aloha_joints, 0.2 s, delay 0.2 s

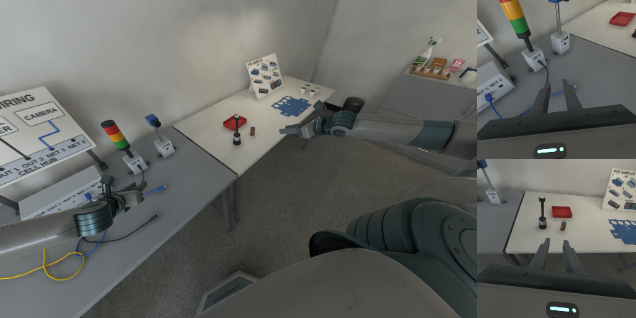R joints 102 95 -118 119 52 -24 -146, 582 -513 217, 80 17 -57, 21 -98 0, 34. L joints 79 47 -112 124 7 -61 -87, 646 171 116, 78 -21 -59, -27 -96 -1, 32. Torso joints 755. Base. Head -26 47. Camera 125 -37 680, 61 -30 -73, -44 -90 0
[1.379, 0.822, -1.959, 2.168, 0.118, -1.057, -1.512, 0.25, 1.772, 1.657, -2.063, 2.082, 0.915, -0.422, -2.548, 0.27, 0.755, 0.000, 0.000, 0.000, -0.460, 0.820]

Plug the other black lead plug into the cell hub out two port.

[1.440, 1.018, -2.075, 2.221, 0.050, -0.618, -1.730, 0.25, 1.771, 1.656, -2.063, 2.081, 0.915, -0.422, -2.547, 0.27, 0.755, 0.000, 0.000, 0.000, -0.460, 0.820]
